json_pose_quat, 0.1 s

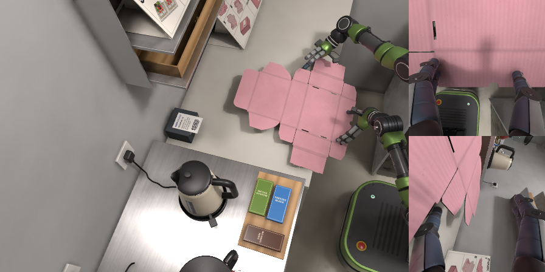R 632 -382 82, 48 88 -7, -24 21 95, 126, tips 0 -75 146, 12 74 147, -12 74 146. L 402 -193 -7, 57 4 -82, -1 -100 -5, 126, tips 0 75 145, 12 -74 147, -12 -74 146. Base. Camera 471 605 1386, 30 -36 -88, -91 -38 -16
{"right": {"position": [0.632, -0.382, 0.082], "rotation": [0.272, 0.066, 0.728, 0.626], "gripper": 0.126, "thumb": [0.000, -0.075, 0.146], "index": [0.012, 0.074, 0.147], "middle": [-0.012, 0.074, 0.146]}, "left": {"position": [0.402, -0.193, -0.007], "rotation": [0.023, -0.954, 0.012, -0.300], "gripper": 0.126, "thumb": [0.000, 0.075, 0.145], "index": [0.012, -0.074, 0.147], "middle": [-0.012, -0.074, 0.146]}, "base": [0.000, 0.000, 0.000]}

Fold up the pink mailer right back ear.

{"right": {"position": [0.632, -0.362, 0.081], "rotation": [0.269, 0.065, 0.727, 0.628]}, "left": {"position": [0.405, -0.192, 0.007], "rotation": [0.023, -0.950, 0.012, -0.310], "middle": [-0.012, -0.074, 0.147]}}
